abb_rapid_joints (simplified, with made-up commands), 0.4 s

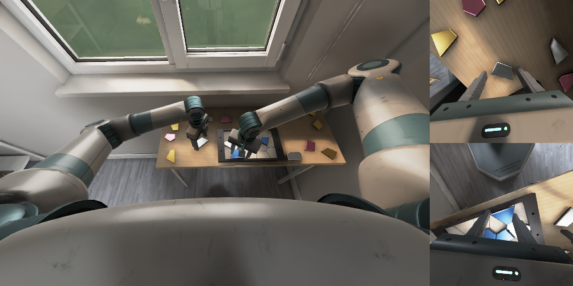R joints 80 32 -118 128 -119 71 -48, 401 -132 38, 1 -1 -100, 48 88 0, 64. L joints 51 25 -76 109 -125 97 142, 489 65 25, 0 0 -100, 90 -44 0, 85. Torso joints 794. Base. Camera 120 -2 699, 47 -1 -88, -2 -100 0
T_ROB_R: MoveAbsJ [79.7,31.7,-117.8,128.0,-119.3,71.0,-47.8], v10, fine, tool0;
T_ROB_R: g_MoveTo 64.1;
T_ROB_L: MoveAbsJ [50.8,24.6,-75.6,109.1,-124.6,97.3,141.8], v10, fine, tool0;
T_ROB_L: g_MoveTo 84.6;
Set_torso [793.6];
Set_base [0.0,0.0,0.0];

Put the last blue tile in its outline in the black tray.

T_ROB_R: MoveAbsJ [79.2,31.6,-117.9,127.5,-119.6,70.8,-48.0], v20, fine, tool0;
T_ROB_R: g_MoveTo 74.1;
T_ROB_L: MoveAbsJ [50.3,24.5,-75.9,108.5,-125.2,96.7,141.4], v20, fine, tool0;
T_ROB_L: g_MoveTo 44.6;
Set_base [0.0,0.1,0.0];
